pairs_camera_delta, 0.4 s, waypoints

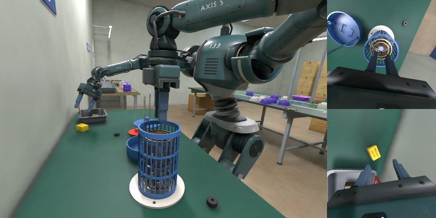R -424 -4 824, -31 93 -18, -47 -32 -82, 62. L -8 15 398, -4 97 23, 31 24 -92, 23. Base. Camera 320, 4 -97 -24

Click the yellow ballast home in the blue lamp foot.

R: position x=+0 y=+11 z=-28 rotation rx=-8.8 ry=+20.3 rz=-6.9 | L: position x=+0 y=+0 z=+0 | base forward=+0 left=+0 turn_left=+0.0
